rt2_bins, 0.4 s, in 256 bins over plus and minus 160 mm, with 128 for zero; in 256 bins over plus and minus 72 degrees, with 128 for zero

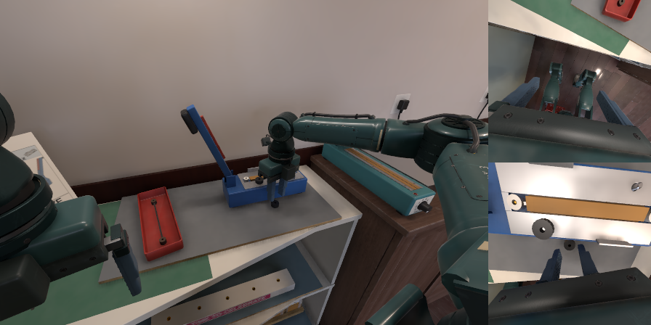R 484 -364 60, 1 0 -100, 11 -99 0, 32. L 296 60 203, 0 0 -100, 0 -100 0, 110. Base. Camera 108 -44 450, 75 -42 -51, -49 -87 0

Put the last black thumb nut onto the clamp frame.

0 128 128 123 128 128 128 180 128 128 128 128 128 128 0 128 128 128
